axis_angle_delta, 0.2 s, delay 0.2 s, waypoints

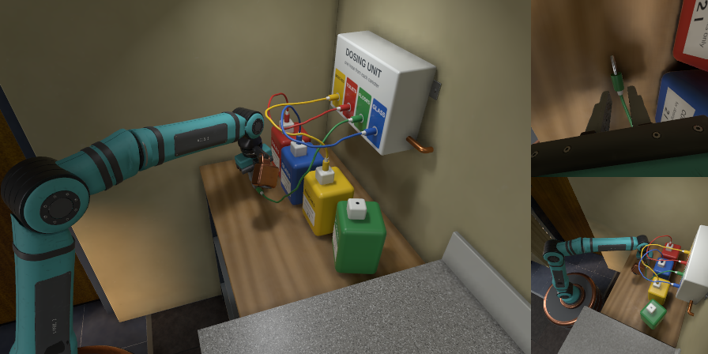R 802 202 891, 12 -7 -99, 99 -5 12, 25. Camera 340 -596 1630, 41 67 -61, 85 -53 -2

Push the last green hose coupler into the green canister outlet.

position: 0.0 -2.1 -3.4; rotation: 0.99 -0.10 -0.11 10.9
